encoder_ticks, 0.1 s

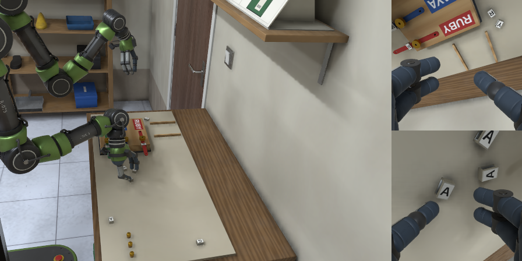R joints -27 0 99 -22 -109 -30, 477 -68 54, 39 15 -91, 49 80 35, 35, tips 0 -27 146, 12 26 147, -12 25 147. L joints 17 16 124 -12 -105 -140, 531 345 309, 18 -23 -96, 53 84 -11, 35, tips 0 27 145, 12 -25 147, -12 -26 146. Torso joints 759. Base. Camera 320 -1244 957, 28 82 -51, 96 -27 10
1740,2052,3170,1801,805,1712,35,0,-27,146,12,26,147,-12,25,147,2245,2235,3458,1908,854,456,35,0,27,145,12,-25,147,-12,-26,146,759,0,0,2048

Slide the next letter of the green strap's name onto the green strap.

1813,2050,3190,2042,766,2001,35,0,-27,146,12,25,147,-12,25,147,2244,2235,3457,1908,855,456,35,0,26,145,12,-26,147,-12,-26,147,759,0,0,2048
